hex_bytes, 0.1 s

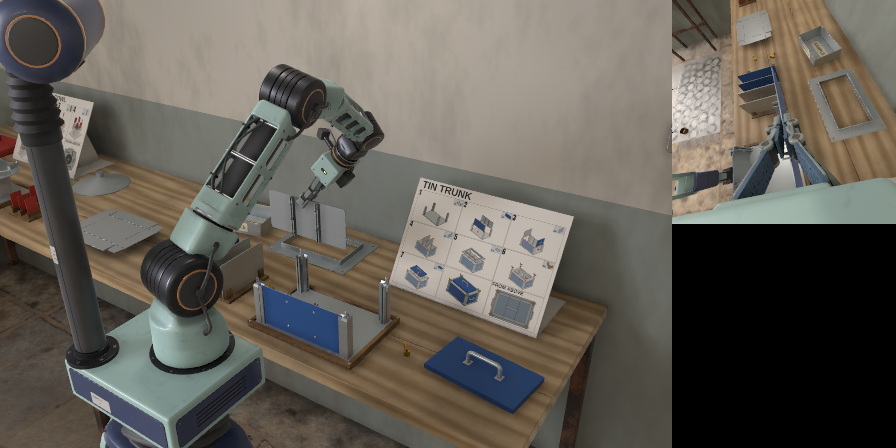R -95 696 1507, -53 76 38, 58 0 81, 1. Base. Camera 972, -1 45 89, 100 3 0

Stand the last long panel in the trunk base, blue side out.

800800800800800800FFE7E8737800
